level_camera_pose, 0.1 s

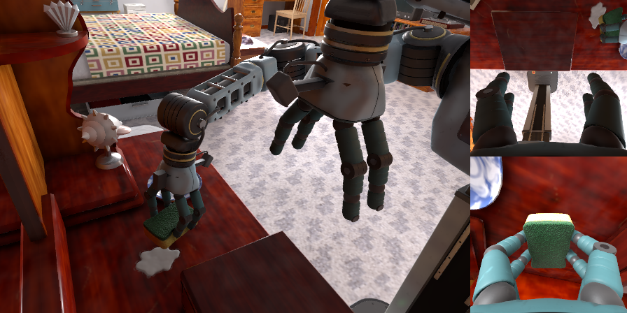R -98 459 451, -11 98 -14, 78 0 -62, 49, tips 19 -32 132, 19 33 131, -19 33 132, -19 -33 132. L 116 211 299, 0 100 0, -48 0 88, 112, tips 19 66 131, 19 -66 131, -19 -66 131, -19 66 131. Camera 519, 3 55 83, 100 -6 0
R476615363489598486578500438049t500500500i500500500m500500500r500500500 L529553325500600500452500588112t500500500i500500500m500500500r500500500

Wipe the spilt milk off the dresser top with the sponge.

R472615363486598489562500422034t500504499i500496500m500495499r500505499
